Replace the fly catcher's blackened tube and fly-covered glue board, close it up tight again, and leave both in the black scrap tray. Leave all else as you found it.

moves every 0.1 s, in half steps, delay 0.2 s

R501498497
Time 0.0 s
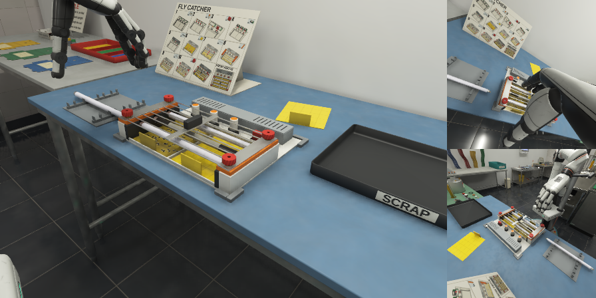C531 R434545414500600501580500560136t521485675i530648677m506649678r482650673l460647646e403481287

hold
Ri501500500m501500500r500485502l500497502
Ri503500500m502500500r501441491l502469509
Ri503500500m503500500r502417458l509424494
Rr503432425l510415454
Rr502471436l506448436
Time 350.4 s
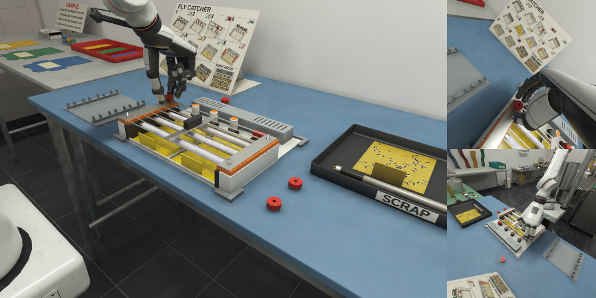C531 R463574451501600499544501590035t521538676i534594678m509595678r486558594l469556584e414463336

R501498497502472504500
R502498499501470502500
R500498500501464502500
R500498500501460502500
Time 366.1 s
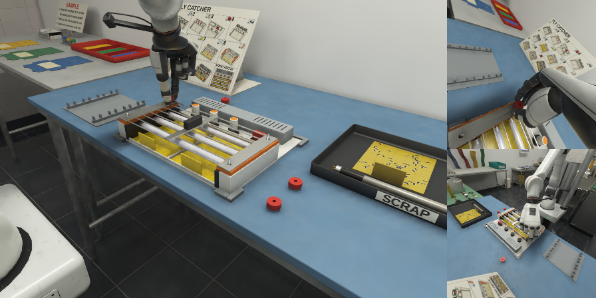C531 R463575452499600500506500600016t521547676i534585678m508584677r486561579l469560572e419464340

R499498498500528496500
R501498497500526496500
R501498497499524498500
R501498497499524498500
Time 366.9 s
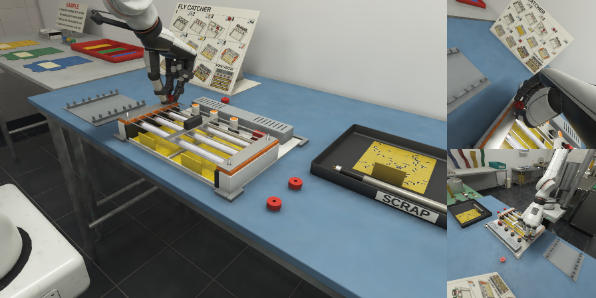C531 R463575452499600500548500588016t519548676i535584678m508585678r486561579l469560572e414463337

hold
hold
hold
hold
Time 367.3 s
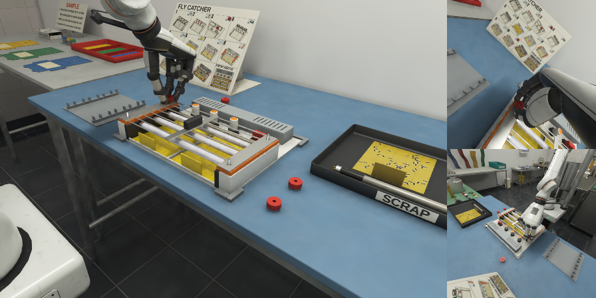C531 R462575452499600500549500587016t520548676i535584678m508585678r486561579l469560572e414463337

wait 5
Rt503510497i498494498m500494498
Rt501500500i501500500m500499500
Rt500499500i500501500m500501500
R502498499500500500500t500499500i500502500m500502500
R502498499499494498500t500498500i499503500m500502500
R504498498499490498500t500498500i500503500m500503500
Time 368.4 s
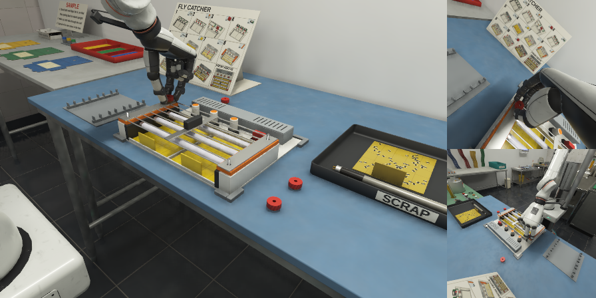C531 R463575452499600500549500587018t520546676i536585678m508586678r486561579l469560572e414463337

R504496498t501492500i499508500m500507500r500500504l501497503
R504498498500498500500m501506500r500498505l500498504
Rt501496500i499505500r500497510l501497508
Ri499502500l500499505
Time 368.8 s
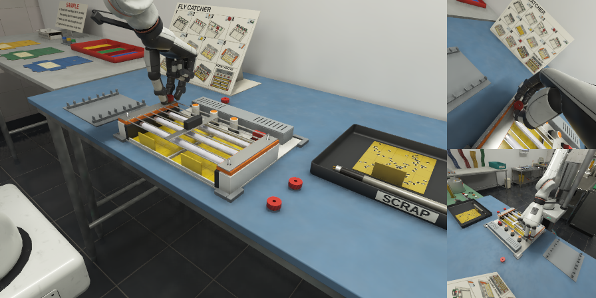C531 R463575452500600499545500589026t520543676i535590678m508591678r486560580l469559573e414463337

R499498498t501503501i499497500m501497500r500499508l501499507
Rt501508501i499491500m500491500
Rt500511500i500488500m500488500r500500503
Ri500492500m500493500
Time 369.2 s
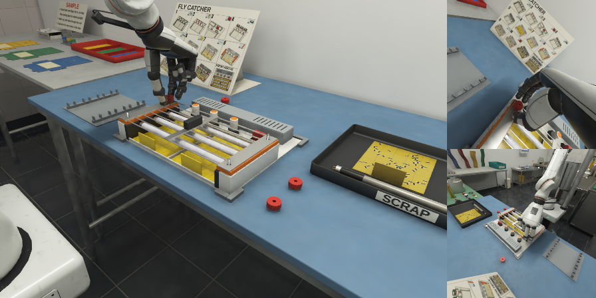C531 R463575452500600499545501589034t521539676i534594678m509594678r486557591l469556581e415463337

Rt500505498i499498499m500499499r500500499l501500500
Rt501512496i498496497m500497497r500500496l501500496
Rt502519494i498492497m499494496
Ri499491497r500500496l501501496
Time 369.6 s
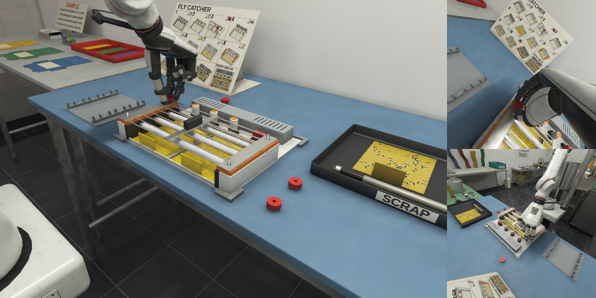C531 R463575452500600499545501589019t521545677i534586679m509585678r486557593l470556584e414463337

Rt502519494i499490497m500492497r500500496l501501496
R502496499502508499500t502521494i498489497m500492497r500500496
R502496499502516499500r500501496l500501497
R502496499500522500500r500501496l500501497
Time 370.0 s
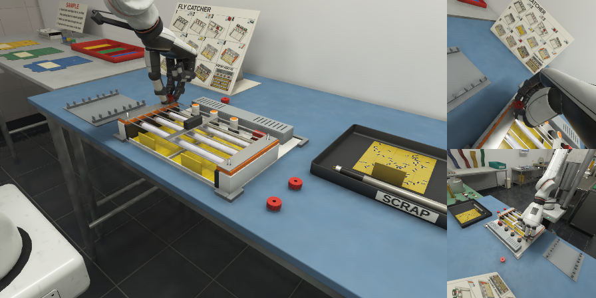C531 R463575452500600499545501589017t521547676i534586678m508584677r486557588l470557579e415463337

R502498499500526500500t503521493i498489496r500501496l500501497
R502498499499530498500
R502498499499536498500r499501497l500501498
R502498499499542498500
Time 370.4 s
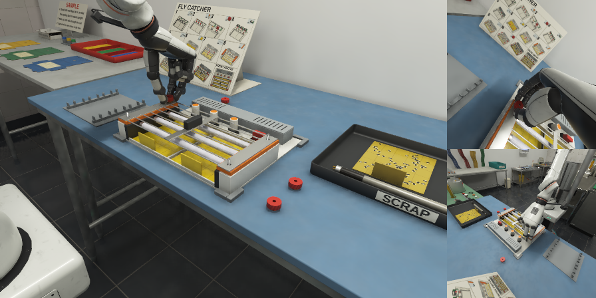C531 R463575452500600500558500582017t521547676i534586678m508584677r486558583l470558575e414463337

R502496499499550498500
R502496499499564498500r500502499l500501499
R503496501499574498500
R503496501498582496500
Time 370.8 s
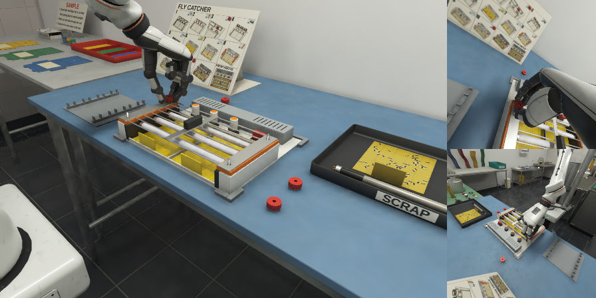C531 R463575452499600500581501559017t521547676i534586678m508584677r486559580l469559573e413464340

R503496501498586496500
R503496501499588498500
R504496500497588499500
R504494500497590499500
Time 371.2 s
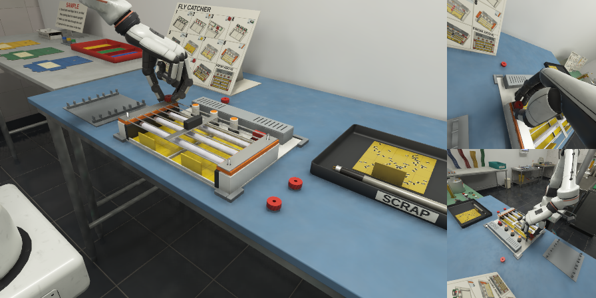C531 R463575452500600501600500503017t521547676i534585678m508584677r486560580l469560572e413467353

R504494498498592501500
R504496498498594501500t508522493i498491497r499501499
R504496498498594501500
R503496496498596501500
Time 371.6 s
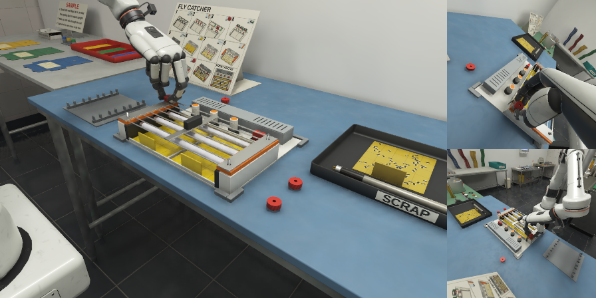C531 R463575452500600501580500440017t518547676i534585677m509585677r486560580l469560572e416477371

R503496496499596503500
R504496498501600502500t512522493m500490496
R504496498501598502500
R503496496501594502500t516521494
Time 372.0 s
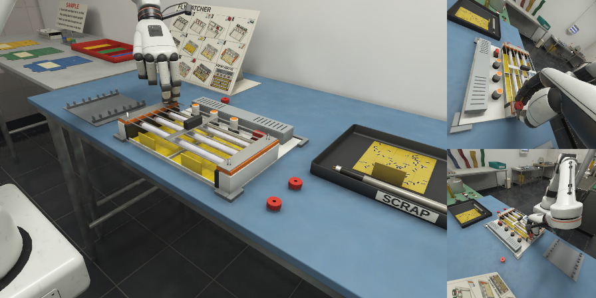C531 R463575452501600500521500402017t514547676i534584677m509586678r485561579l469560572e425490386

R498498496502586504500m499488495
R498498496502564504500
R496498497502542504500
R499498498500488500500t513520494m499486494
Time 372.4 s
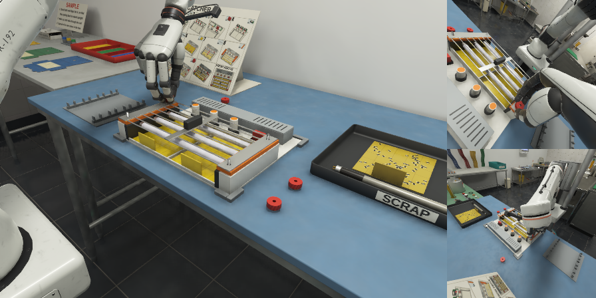C531 R464575452501600500454500411016t517548676i534583677m509588678r485561579l469560572e435498389

hold
hold
hold
hold
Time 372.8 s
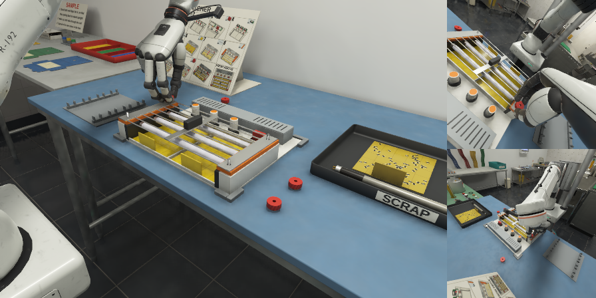C531 R464575452502600499451500413016t520548676i534583677m508587678r485561579l469560572e435498389

R501498497500500500500t507512497i499495499m500492497
Rt501502500i500499500m500499500
Rt500499500i500501500m500501500
Rt500499500i500502500m500501500
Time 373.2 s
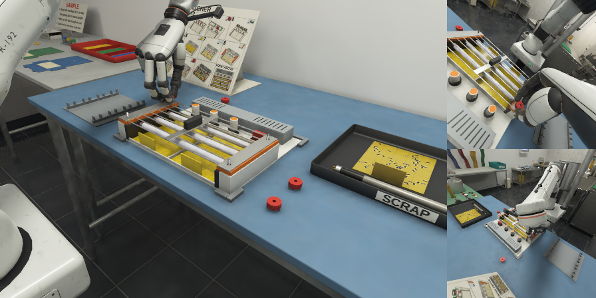C531 R464575452501600500451500413017t519548676i534584677m508587678r485561579l469560572e435499389

Rt501498500i500502500m500502500
R498496496500498500500t501498500i500503500m500502500
R498488496500488500500t501492500i499508500m500507499r500498503l501498503
R499476498500476500500t501491500i499511500m500508499r500498505l500499505
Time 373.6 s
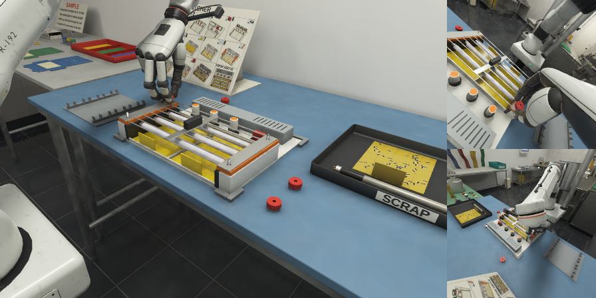C531 R464575452501600499451500413022t519545676i534586678m508590679r485561579l469560572e436499389

R503462501500458500500t501493500r501496507l500498505
R506454503500444500500t501497500m500502500r500499508l502496505
R519456514500432500500r500499506l502497505
R536462528500424500500r500501505l501498504
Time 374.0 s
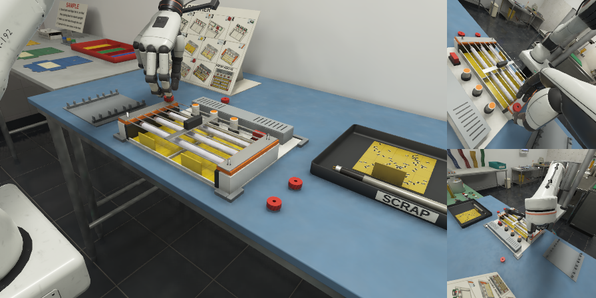C531 R464569453501600500474500404040t520537676i533597678m508598678r486557586l469558577e433497389

R557478549500422500500r500500503
R575492566500420500500r500500503l500500502
R585500576499420498500l500500502
R586498578501420497500l500501502
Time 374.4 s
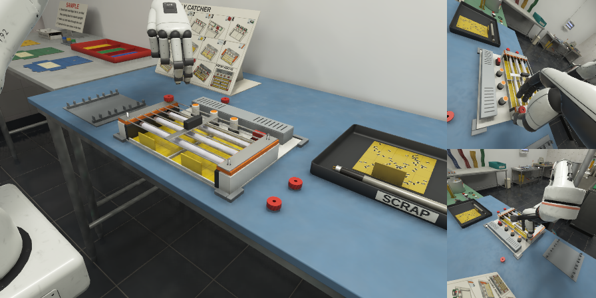C531 R474563461499600501530501405040t521536676i533597678m508598678r486557592l470555582e429498391

R583496575504424498500
R575498570505428497500
R560506556505434497500
R547514545506438499500
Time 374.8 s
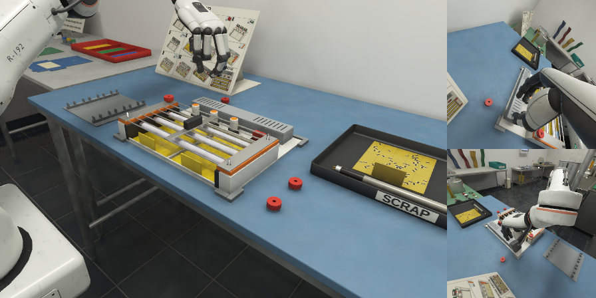C531 R492563477498600498578500437040t521536676i533597678m508598678r486557594l469555584e432507397

R536522533508440498500
R526526522508442498500
R517532514506444499500
R510536506506448499500
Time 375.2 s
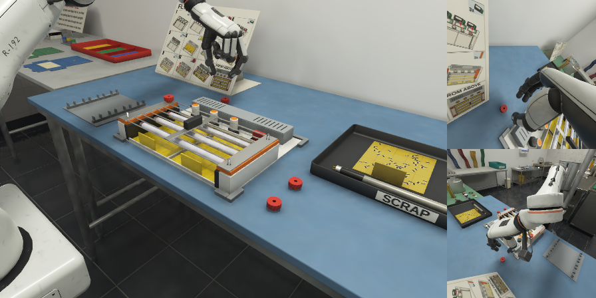C531 R501568486499600497598501479040t521536676i533597678m508598678r486557594l469556584e433502393

R503532501506460499500
R499520498506474499500
R499510498
R501502497504496500500
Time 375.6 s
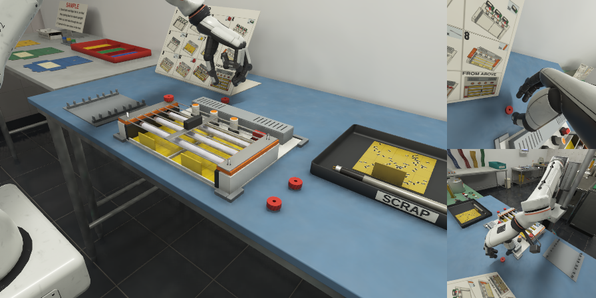C531 R503575487500600498599501514040t521536676i533597678m508598678r486557594l469556584e433492385

hold
hold
hold
hold
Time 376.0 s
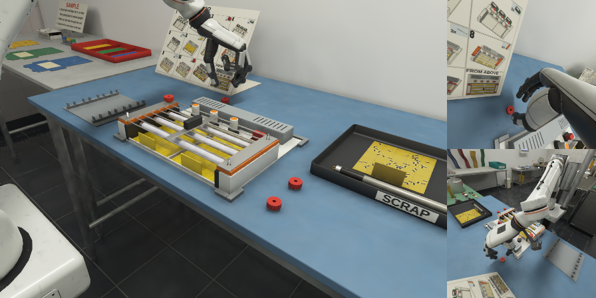C531 R503576488500600500598500517040t521536676i533597678m508598678r486557594l469556584e433490383

hold
R501498497
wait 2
R501510497
R499524498
R499538498499502498500
R500540500
R499538498500500500500
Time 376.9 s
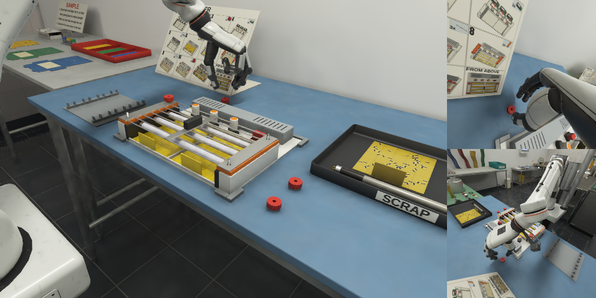C531 R503579487500600500599500517040t521536676i533597678m508598678r486557594l469556584e433491384

R499530498
R501522497
R501516497
R500510496
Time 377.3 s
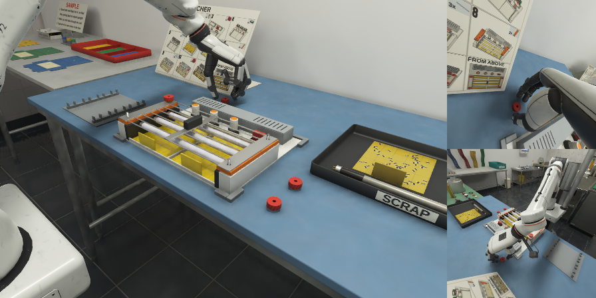C531 R503587488500600499599500517040t521536676i533597678m508598678r486557594l469556584e434493386

hold
hold
hold
Rt501502500i500499500m501498500
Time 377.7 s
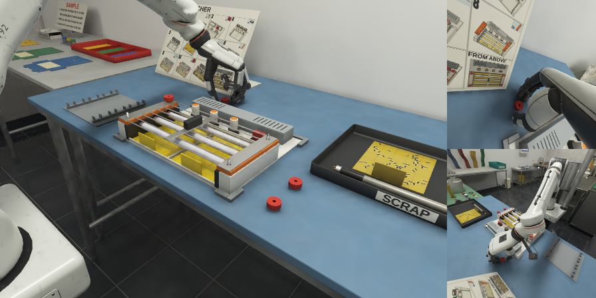C531 R503590488500600500599500517040t521536676i533597678m508598678r486557594l469556584e434494386

Rt501507500i500493500m501492500
Rt500511500i500490500m500488500
Rt500510500i500489500m500488500
Rt500509500i500490500m500495500
Rt500498500i500501500m500499500
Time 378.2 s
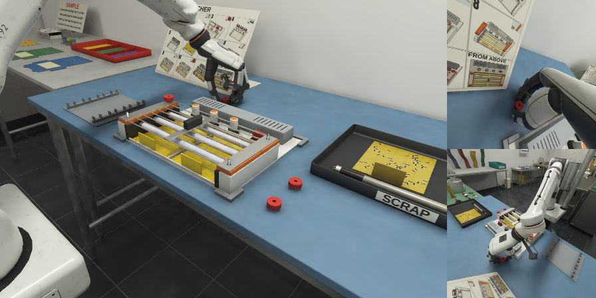C531 R503590488500600500599500517027t522542676i533591678m509590678r486557594l469556584e434494386

Rt501506498i499499499m500497498r500500499l501500499
Rt501512496i499496498m499494497r500500496l501501496
hold
Rr500500496l501501496
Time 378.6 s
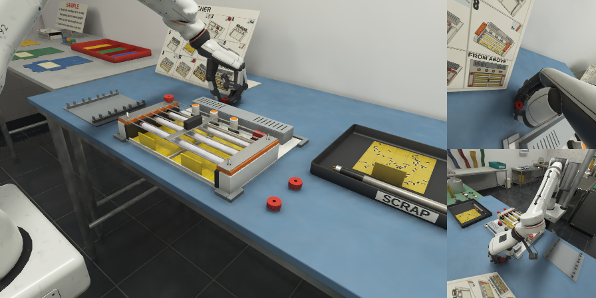C531 R503590488500600500599500517020t521545677i533587678m509586678r486557593l470556584e434494386

Rt501511497i499494498m500494498r500500496l501501497
Rt501512497r500500496l501501497
Ri499493498r500501496l500501497
R501494497t501513496r500501496l500500497
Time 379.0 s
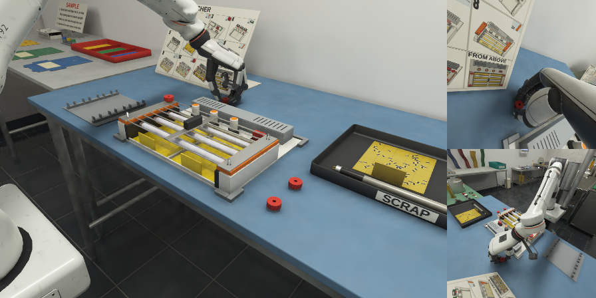C531 R503590488500600500599500517018t521547676i534587678m508585677r486557588l470557579e434494386

R501486497m500493497r500501496l500501497
R502474499500496500500r499501496l500501497
R500458500500480500500t501513496i498493498r499501497
R499442498500462500500t501514496r499502498l500501498
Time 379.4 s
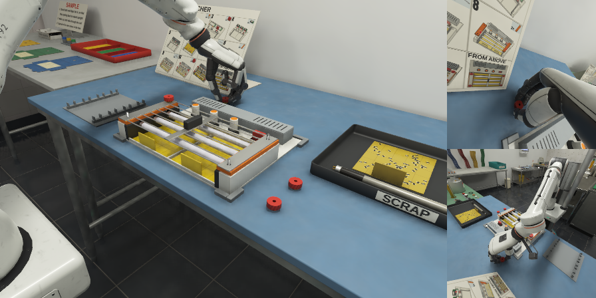C531 R503589488500600500599500517017t521547676i534587678m509585678r486558583l470558575e434494386

R500432496501450502500t501515496i498492498m500492497
R499432494501446502500t501516495i499491497r500502499
R495438491501448502500r500502499
R491448487503450501500
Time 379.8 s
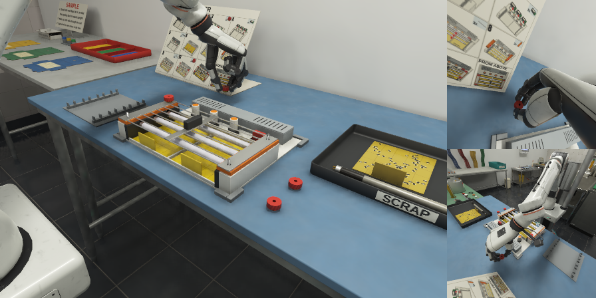C531 R503578488500600499591500541017t521547676i533587678m509585678r486560580l469560572e433487379

R488460482503454501500
R483468477501458502500
R478478476502460504500
R476482472502460504500
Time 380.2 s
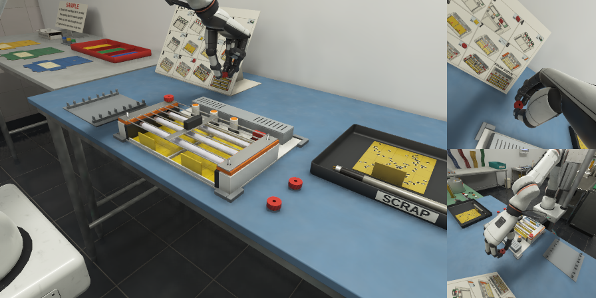C531 R501567486502600499570499572017t521547676i534586677m509585678r486561579l469560572e433480370

R474488469502462504500
R470490466499462503500
R469496465499462503500
R465496462500462504500
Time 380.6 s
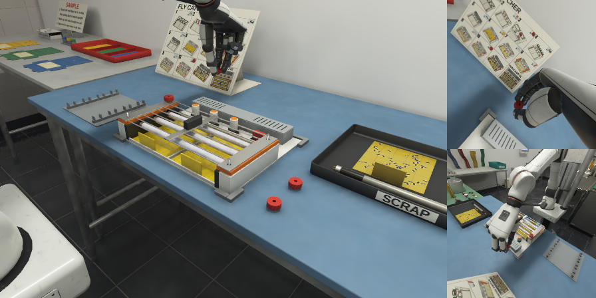C531 R496563481502600500546499589017t521547676i534586677m509585678r486561579l469560572e432475363

R464498460500462504500
R462498459500460504500
R458500457499456503500
R456500453499452503500
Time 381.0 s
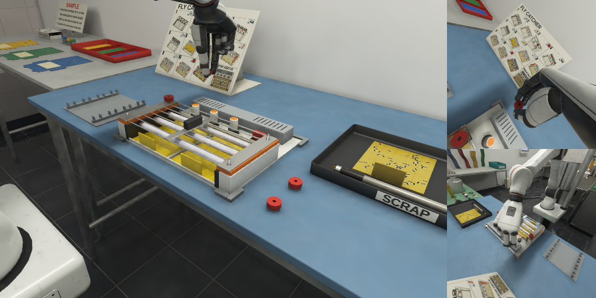C531 R489563473502600500519500598017t521547676i534586677m509585678r486561579l469560572e431472357

R452498451500448504500
R450498447500446504500
R446498443497442504500
R441498439497436504500t503516495
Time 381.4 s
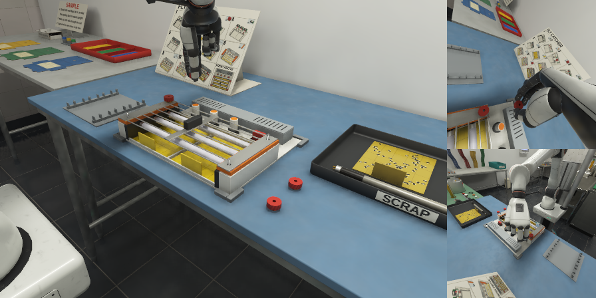C531 R479563464502600501483500598017t521547676i534586677m509585678r486561579l469560572e430470352

R439500435497432504500
R437500432496428505500
R431498429496424505500
R430498427496424505500
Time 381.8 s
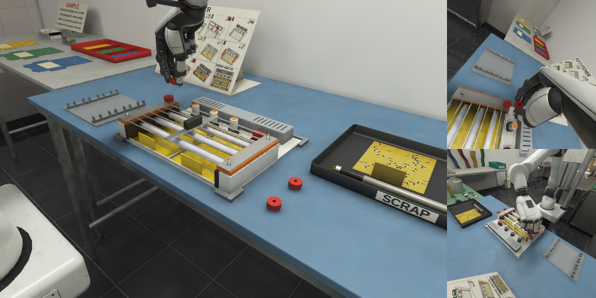C531 R467563451503600502440500580017t522547676i534586677m509585678r486561579l469560572e429468349

R428500423494422506500
R427504426493422504500
R442516441493436504500
R457528455493452504500
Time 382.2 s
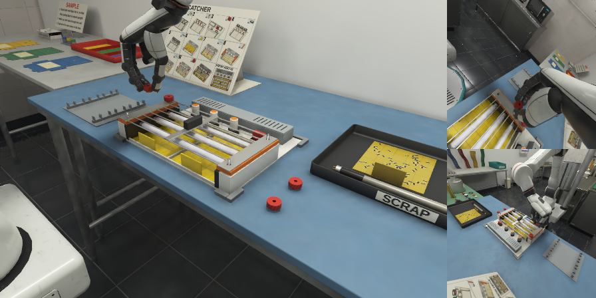C531 R452563436502600503406501533017t522547676i534586677m509585678r486561579l469560572e426467348

R477532474493474504500
R491526489495492503500
R497514495
hold
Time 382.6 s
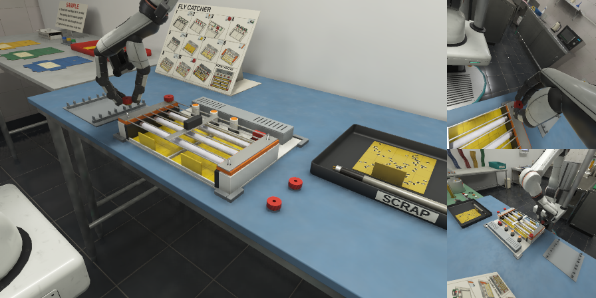C531 R442568426501600502400501498017t522547676i534586677m509585678r486561579l469560572e424467349

hold
hold
hold
hold
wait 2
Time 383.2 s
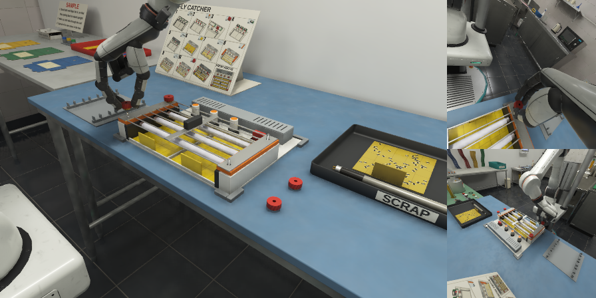C531 R442570426500600500400500497017t522547676i534586677m509585678r486561579l469560572e425468350

R500500500
R498502501
R498506501
R498508501t501516495i498491497
R499510498
R499510498
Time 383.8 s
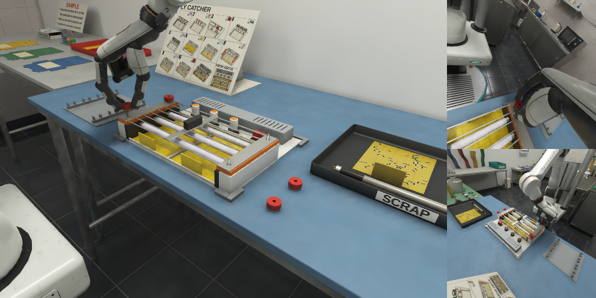C531 R442571426500600500400500497017t522547676i534586677m509585678r486561579l469560572e425468351

R501508497
R501508497
R501508497
R501510497
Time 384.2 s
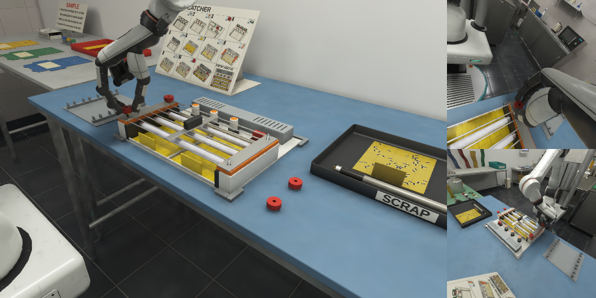C531 R442574426500600500400500497017t522547676i534586677m509585678r486561579l469560572e426469352

R501508497
R501498497
hold
hold
hold
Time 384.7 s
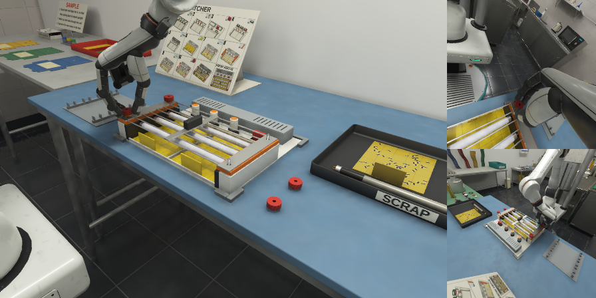C531 R442575426500600500400500497017t522547676i534586677m509585678r486561579l469560572e426469352

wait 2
R501500497500502500500
R501500497500518500500
R501500497502536499500
R503500496502562499500
R503500496502582499500
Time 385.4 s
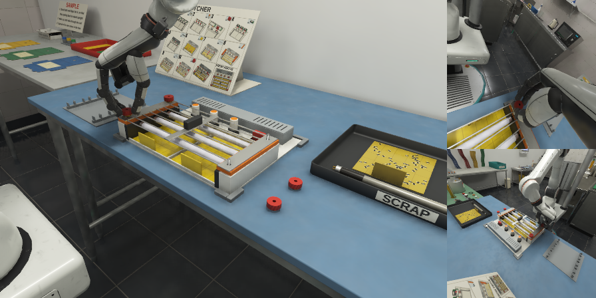C531 R442575426500600500400500507017t522547676i534586677m509585678r486561579l469560572e426468351

R503500496502588499500
R503500496501588497500
R503500496501586497500
R502500495503578496500
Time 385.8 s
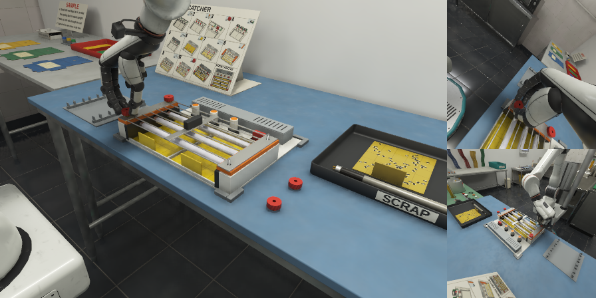C531 R442575426499600499422500562017t522548676i534586677m509584677r486561579l469560572e419464338

R502500495503570496500
R503500496503564496500
R503500496503556496500
R503500496503548496500
